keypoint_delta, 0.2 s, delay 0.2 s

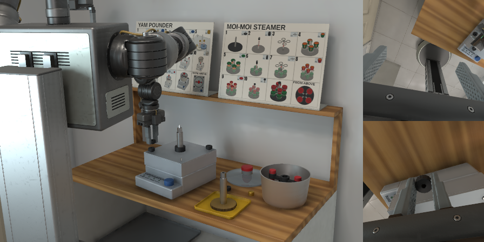R -135 560 1711, 0 100 0, 73 0 68, 24. L -415 113 1836, 0 100 0, 92 0 -39, 110. Camera 703, -1 27 96, 100 3 0

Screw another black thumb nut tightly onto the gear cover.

R588465517533500509468500490 L501500500
